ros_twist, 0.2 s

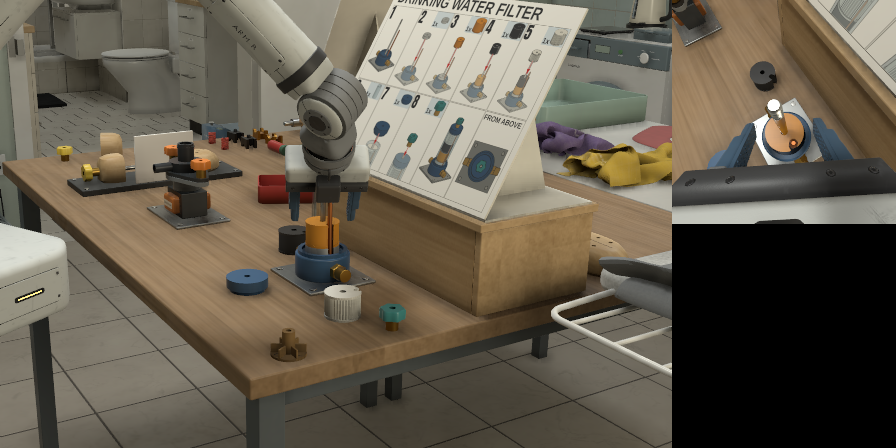R 423 434 102, -36 48 -80, 80 59 0, 69. Base. Camera 1132 -683 496, -50 81 -30, 85 53 1

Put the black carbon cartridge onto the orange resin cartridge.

twist: {linear: {x: 0.006, y: -0.010, z: 0.209}, angular: {x: 0.00, y: 0.00, z: 0.00}}
gripper: {position: 0.069}
cmd_vel: {linear: {x: 0.000, y: 0.000}, angular: {z: 0.00}}
